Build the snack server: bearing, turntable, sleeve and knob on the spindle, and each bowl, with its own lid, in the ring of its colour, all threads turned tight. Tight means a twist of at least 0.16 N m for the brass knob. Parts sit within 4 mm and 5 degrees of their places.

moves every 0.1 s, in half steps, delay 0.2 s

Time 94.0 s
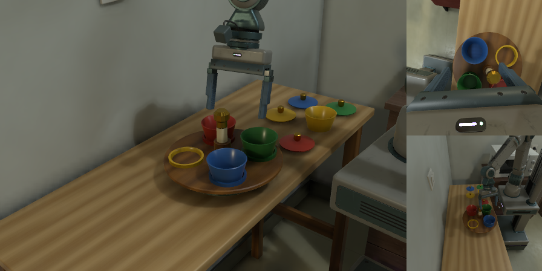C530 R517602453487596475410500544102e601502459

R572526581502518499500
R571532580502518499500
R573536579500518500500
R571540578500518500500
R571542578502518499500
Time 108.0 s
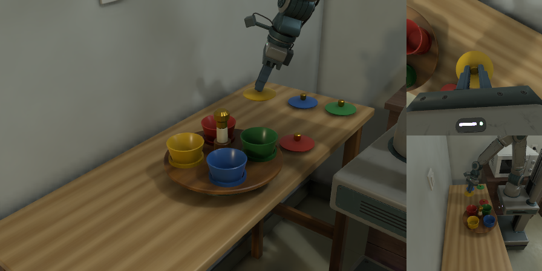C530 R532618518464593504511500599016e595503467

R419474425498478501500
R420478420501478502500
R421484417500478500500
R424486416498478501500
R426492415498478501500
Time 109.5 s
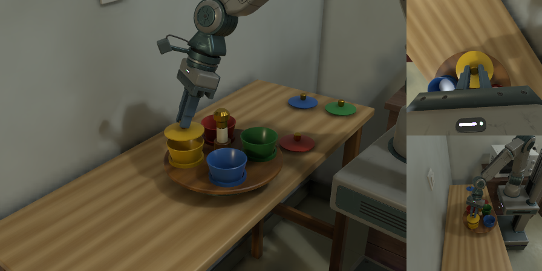C530 R487614460466593486465501594016e579511448

hold
R501512502503500501500e494504492
R502524504e489506490
R502528504503500501500
R502524504
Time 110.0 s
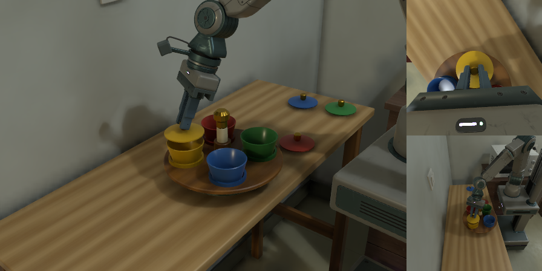C530 R487615460466593487465500594016e578511448

R501518502
R500516500
R500510500
hold
hold
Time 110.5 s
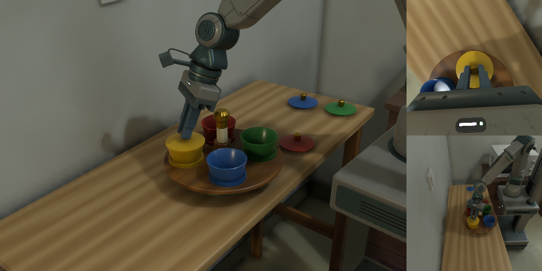C530 R487620461466593488465499594016e575513447

R501504502500500500524
hold
R500502500
hold
hold
hold
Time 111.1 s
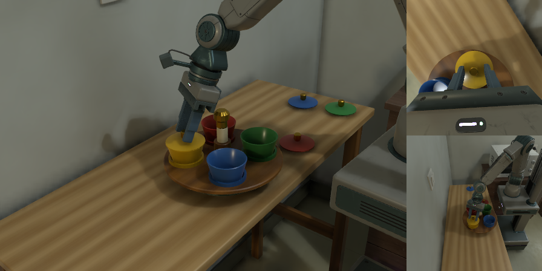C530 R487621461465593488465499594040e575513447

R504478505
R511458515
R530452546500506500500
R549464574500510500500
R563480594500518500500
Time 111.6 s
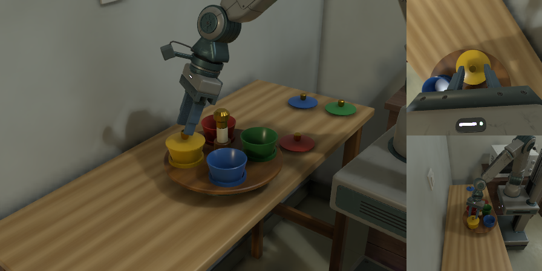C530 R489615463465593488465499594040e578511448

R570492600500526500500
R570502600500530500500
R571508602500530500500
R572510601501530502500
R573512598503530501500
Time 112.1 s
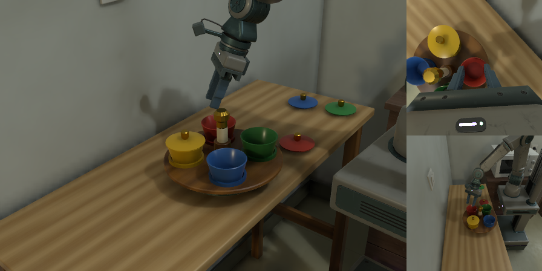C530 R505612486463593495484499599040e589505456

R573514597502530499500
R573516597500530500500
R574518596500532500500
R578520594501532502500
R577522592503530501500
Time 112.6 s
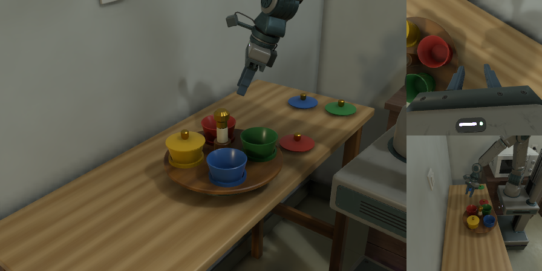C530 R524616511462592505511499599040e595503463

R579524591502530499500
R583526590500530500500e483508525
R584526587500530500500e481510531
R586528584501530502500e483510536
R588530578503530501500e485510544
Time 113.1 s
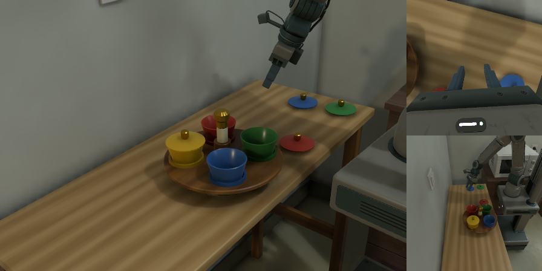C530 R544621534464592515537499593040e595504470

R593536570502528499500
R591536560502522499500
R577532539500514500500
R557524520
R530512508500502500500
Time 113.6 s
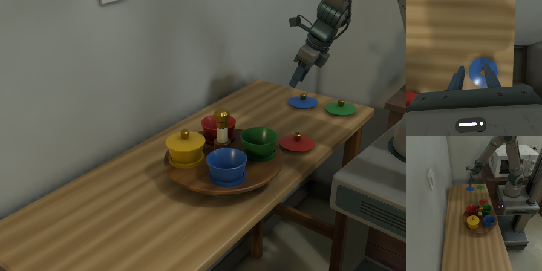C530 R567630552468592524557498582040e591507481

R510504502
R500500500
hold
hold
R497514499
